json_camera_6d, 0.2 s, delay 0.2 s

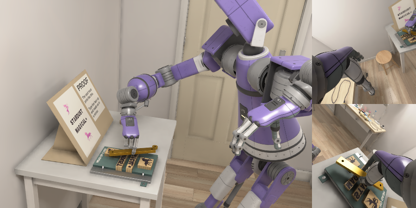R -96 185 1242, -7 91 41, 19 41 -89, 8, tips 16 31 124, 16 65 125, 6 45 63, -10 43 56. L 251 104 765, -8 91 40, 99 1 17, 96, tips 15 12 123, 21 -106 124, 4 -106 125, -13 -107 122. Base. Camera 747, 8 -91 -40
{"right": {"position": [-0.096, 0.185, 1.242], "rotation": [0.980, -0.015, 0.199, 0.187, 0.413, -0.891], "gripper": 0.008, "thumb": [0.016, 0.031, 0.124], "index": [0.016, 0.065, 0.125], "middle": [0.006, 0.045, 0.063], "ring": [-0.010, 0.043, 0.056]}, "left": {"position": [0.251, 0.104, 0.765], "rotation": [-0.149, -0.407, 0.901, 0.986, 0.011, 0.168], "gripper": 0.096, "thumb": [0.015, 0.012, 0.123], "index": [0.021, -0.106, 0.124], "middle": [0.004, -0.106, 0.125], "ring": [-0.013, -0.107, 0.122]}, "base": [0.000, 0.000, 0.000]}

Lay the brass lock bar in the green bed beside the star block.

{"right": {"position": [-0.120, 0.219, 1.180], "rotation": [0.991, 0.113, -0.071, -0.110, 0.393, -0.913], "gripper": 0.000, "thumb": [0.017, 0.048, 0.118], "index": [0.018, 0.047, 0.119], "middle": [0.007, 0.045, 0.063], "ring": [-0.010, 0.043, 0.056]}, "left": {"position": [0.251, 0.104, 0.765], "rotation": [-0.149, -0.408, 0.901, 0.986, 0.011, 0.168], "gripper": 0.096, "thumb": [0.015, 0.012, 0.123], "index": [0.021, -0.106, 0.124], "middle": [0.004, -0.106, 0.125], "ring": [-0.013, -0.107, 0.122]}, "base": [0.000, 0.000, 0.000]}
